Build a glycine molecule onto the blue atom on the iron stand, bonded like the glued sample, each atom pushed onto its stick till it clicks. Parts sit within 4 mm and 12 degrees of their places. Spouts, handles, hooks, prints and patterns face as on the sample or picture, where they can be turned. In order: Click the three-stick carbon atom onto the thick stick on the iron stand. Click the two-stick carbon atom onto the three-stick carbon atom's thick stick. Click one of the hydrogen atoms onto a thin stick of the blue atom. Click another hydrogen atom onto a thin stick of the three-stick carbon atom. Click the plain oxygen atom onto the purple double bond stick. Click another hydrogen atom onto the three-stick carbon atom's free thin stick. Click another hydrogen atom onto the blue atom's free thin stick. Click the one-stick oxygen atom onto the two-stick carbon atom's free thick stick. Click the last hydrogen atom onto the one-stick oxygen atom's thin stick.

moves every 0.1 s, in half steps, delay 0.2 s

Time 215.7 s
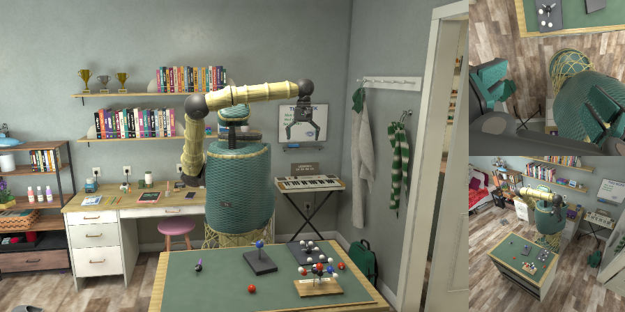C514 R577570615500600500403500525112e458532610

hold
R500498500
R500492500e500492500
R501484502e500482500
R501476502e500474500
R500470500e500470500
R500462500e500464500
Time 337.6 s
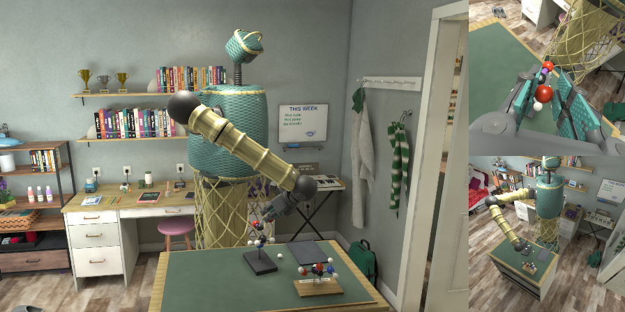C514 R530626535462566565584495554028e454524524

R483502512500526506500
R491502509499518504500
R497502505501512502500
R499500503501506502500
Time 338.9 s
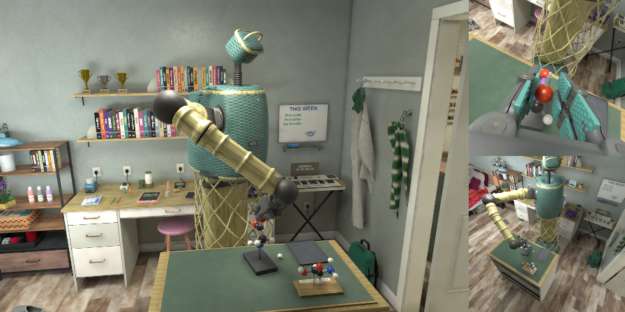C514 R525629538474565572594500533028e445524524

R500508506
R498508507
R498508507
R497510509
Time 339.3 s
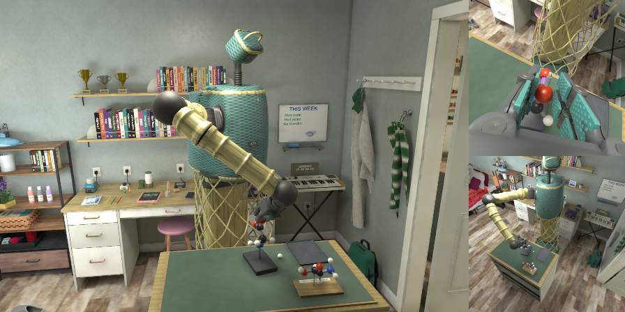C514 R525630539475565572594500533028e445525524

hold
hold
R499504504501500502500
R500498500
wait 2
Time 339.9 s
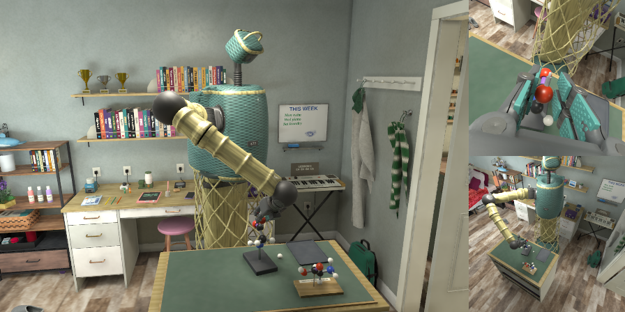C514 R525630539474565572594501533028e445525524

R500498500500500500510
R500498500500500500509
hold
hold
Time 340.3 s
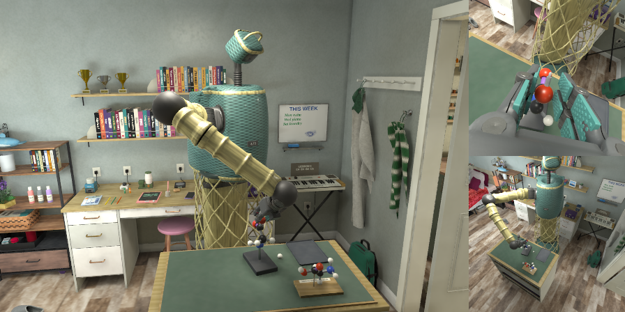C514 R525630539475565572594500533037e444525524

hold
hold
R501496497500496500500
R504492494499492496500
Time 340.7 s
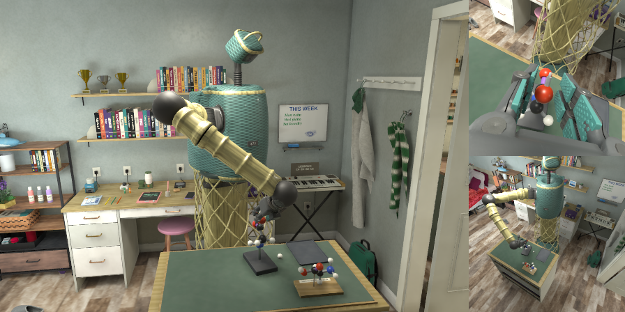C514 R525630539475565572594500533037e445525524

R509488491497486492500
R513486487496480489500
R516484486495474485500
R521486489494472483500
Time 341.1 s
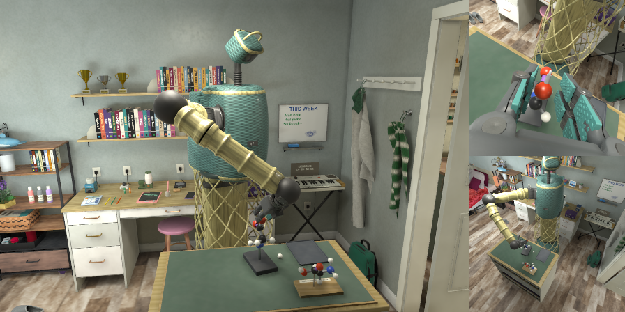C514 R527628537471568568590496543037e447524524

R526490496494470483500
R528496501496468482492
R530504507496468482500
R532510513494470483500
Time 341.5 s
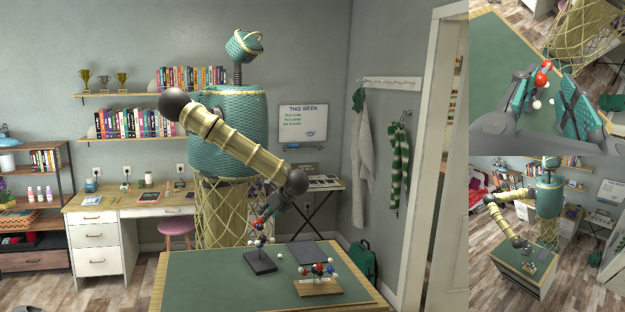C514 R532626535466574558577487562036e451522524

R531514517494470481500
R530516520496468480500
R528520522496468480500
R527524523494470483500
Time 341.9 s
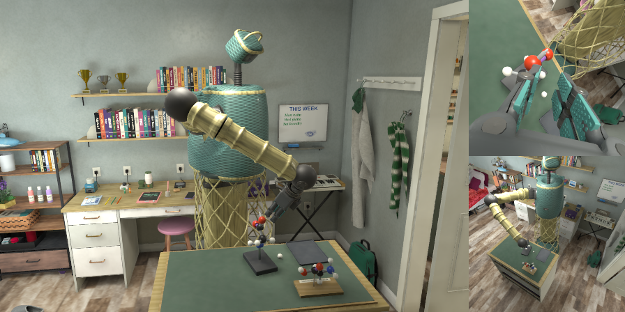C514 R538628538464581547558480579029e456522524

R525526523494470483500
R525528523496470480500
R523532524496470480500
R520534523494470481500
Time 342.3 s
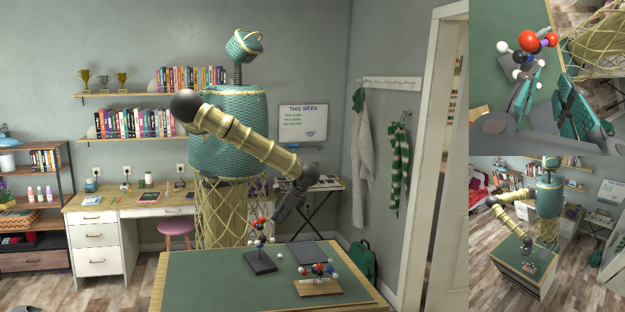C514 R544634543466587535535477591029e460524524

R518534523494470481500
R516536522496470482500
R513540521496470482500
R511542520496468480500
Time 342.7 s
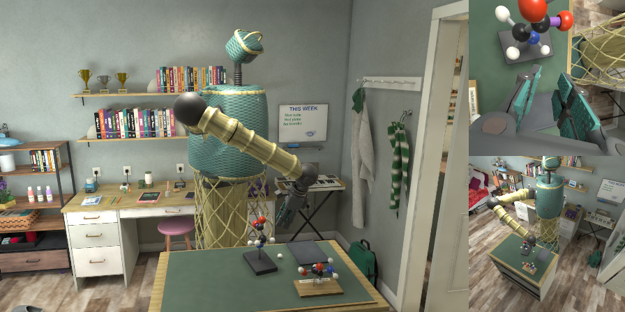C514 R548642548471593524510478597029e463527523

R508542516496468480500
R503542516494470481500
R500546513494470481500e485528494
R497546509496470480500
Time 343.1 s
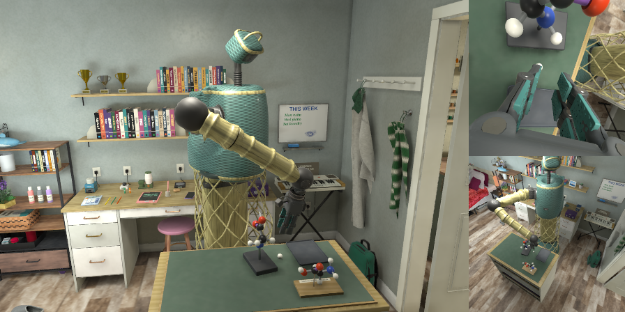C514 R550652552480597515484482597029e463531522

R492548507496470482500
R489546504496470482500
R485546499494470481500
R482544496494470481500
